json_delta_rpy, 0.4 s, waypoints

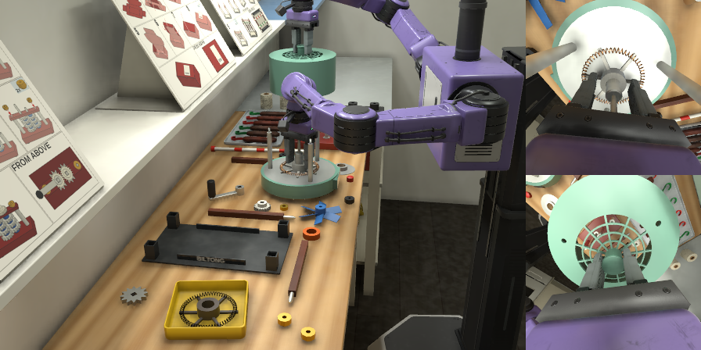R 471 -357 319, 0 0 -100, 79 -62 0, 35. L 480 -6 78, 0 0 -100, 79 -62 0, 56. Base. Camera 467 1473 704, 7 -91 -41, -100 -6 -3

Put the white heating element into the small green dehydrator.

{"right": {"position": {"x": -0.3, "y": 0.6, "z": 2.0}, "rotation": {"roll": -0.3, "pitch": 0.1, "yaw": -0.1}, "grip": 0.27}, "left": {"position": {"x": 0.0, "y": 0.0, "z": 16.0}, "rotation": {"roll": -0.2, "pitch": -0.3, "yaw": -0.1}, "grip": 0.61}, "base": {"forward": -0.6, "left": 0.0, "turn_left": 0.0}}
